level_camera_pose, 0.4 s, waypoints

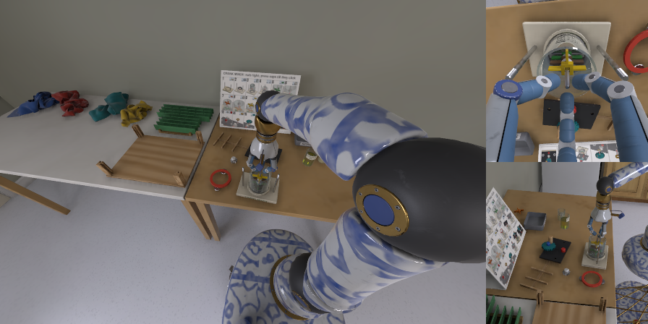R 68 475 364, 0 100 0, -72 0 69, 17, tips 0 -18 145, 14 8 145, -14 8 145. Base. Camera 624, 0 77 63, 100 0 0
R517619341500600500428500569017t500500500i500500500m500500500 B500500500

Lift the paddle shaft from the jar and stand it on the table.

R517621341500600500428499569014t500502499i498499500m502499499
